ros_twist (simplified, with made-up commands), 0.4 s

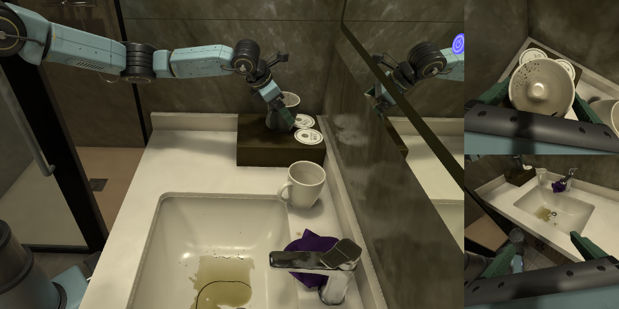R 408 -68 284, 10 78 -62, 99 -2 14, 110. L 329 808 146, 27 50 -82, 88 -48 0, 110. Camera 820 148 622, -57 53 -62, 68 73 0

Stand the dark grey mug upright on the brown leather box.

right_twist: {linear: {x: 0.000, y: 0.000, z: 0.000}, angular: {x: 0.00, y: 0.00, z: 0.00}}
right_gripper: {position: 0.110}
left_twist: {linear: {x: -0.009, y: -0.028, z: 0.147}, angular: {x: 0.00, y: 0.00, z: 0.00}}
left_gripper: {position: 0.110}
